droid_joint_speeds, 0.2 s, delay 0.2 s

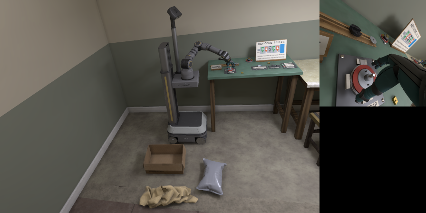R joints 115 -61 99 107 103 72 -92, 518 126 32, 0 0 -100, 71 70 0, 80, tips 13 -7 104, 20 86 105, 5 85 106. Torso joints 447. Base. Camera 341 -2062 948, -26 81 -52, 96 21 -16

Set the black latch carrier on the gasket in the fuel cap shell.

[0.02, 0.01, 0.04, -0.47, -0.12, 0.40, -0.16, 0.18, 0.000, 0.022, 0.000, 0.000, -0.042, 0.000, 0.000, -0.042, 0.000, 0.001, 0.000, 0.000, 0.00]
